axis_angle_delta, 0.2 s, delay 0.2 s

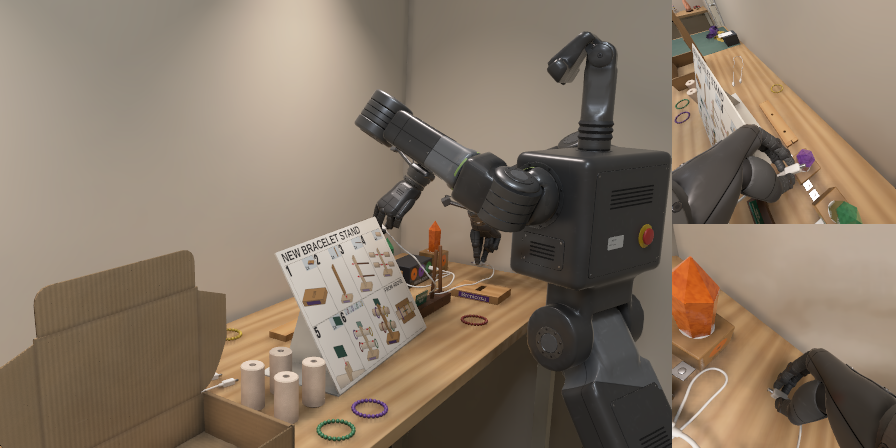R 555 -312 65, -4 14 -99, 32 -94 -14, 7, tips 11 36 124, 24 58 126, 7 58 127, -10 43 56, -22 42 51. L 524 86 222, 46 -18 -87, 9 -97 24, 7, tips 14 -35 124, 24 -57 126, 6 -57 125, -10 -43 56, -22 -42 51. Base. Camera -789 1185 604, 79 -57 -22, -58 -81 1

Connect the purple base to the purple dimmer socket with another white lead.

right position: 0.1 0.0 0.0; rotation: -0.45 -0.88 -0.17 0.2; gripper: 0.0; thumb: 0.5 1.6 -0.5; index: -0.2 -0.8 -0.3; middle: -0.1 -0.9 -0.4; ring: 0.0 0.0 0.0; little: 0.1 -0.1 0.1
left position: -1.9 -0.3 -10.7; rotation: -0.18 -0.41 0.89 19.3; gripper: 0.0; thumb: 0.1 -0.9 -0.2; index: -0.1 0.5 -0.2; middle: 0.0 0.3 -0.1; ring: 0.0 0.1 0.0; little: 0.1 0.0 0.0
